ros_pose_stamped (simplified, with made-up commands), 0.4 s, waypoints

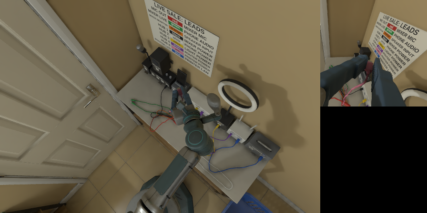R 601 58 1345, 73 61 -32, 66 -74 10, 15. Base. Camera 296 -108 2046, 27 28 -92, 45 -88 -14
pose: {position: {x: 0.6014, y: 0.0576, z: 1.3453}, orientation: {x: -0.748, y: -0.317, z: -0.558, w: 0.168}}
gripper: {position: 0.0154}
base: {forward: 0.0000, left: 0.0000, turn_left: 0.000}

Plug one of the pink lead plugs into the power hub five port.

pose: {position: {x: 0.6030, y: 0.0556, z: 1.4304}, orientation: {x: -0.728, y: -0.271, z: -0.609, w: 0.159}}
gripper: {position: 0.0000}
